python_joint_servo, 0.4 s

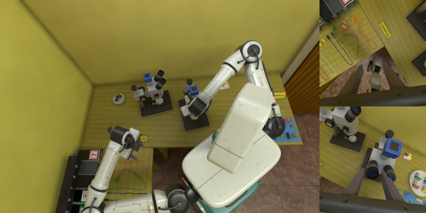R joints 124 20 -99 126 -82 92 118, 367 -93 311, 39 -21 -90, -29 -95 10, 51. L joints 114 67 -88 124 -69 104 -91, 341 279 328, 0 0 -100, 50 -87 0, 60. Torso joints 375. Base. Camera 8 197 1240, 45 -14 -88, -56 -81 -16
right.servo_j([2.160, 0.350, -1.725, 2.202, -1.431, 1.603, 2.060])
right.gripper.move(0.051)
left.servo_j([1.988, 1.169, -1.541, 2.156, -1.199, 1.820, -1.584])
left.gripper.move(0.060)
torso.move(0.375)
base.move(0.000, 0.000, 0.000)

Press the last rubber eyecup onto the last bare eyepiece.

right.servo_j([2.226, 0.566, -1.638, 2.279, -1.309, 1.649, 2.071])
right.gripper.move(0.055)
left.servo_j([1.988, 1.165, -1.541, 2.156, -1.198, 1.820, -1.581])
